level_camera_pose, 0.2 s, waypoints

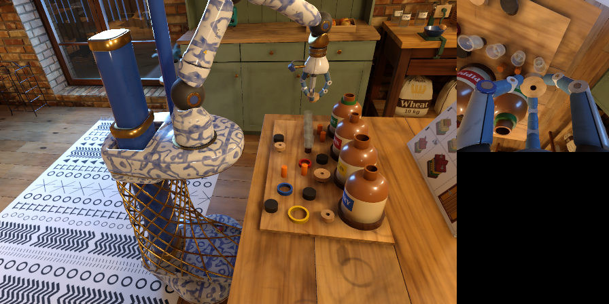R 285 493 1033, 0 100 1, 38 -1 92, 38, tips 0 -26 146, 24 14 146, -24 14 146. Base. Camera 657, -4 58 81, 100 8 0
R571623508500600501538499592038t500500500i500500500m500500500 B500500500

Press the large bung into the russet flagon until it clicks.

R582616503500600501539499592024t500510497i487493495m513493495 B500500499
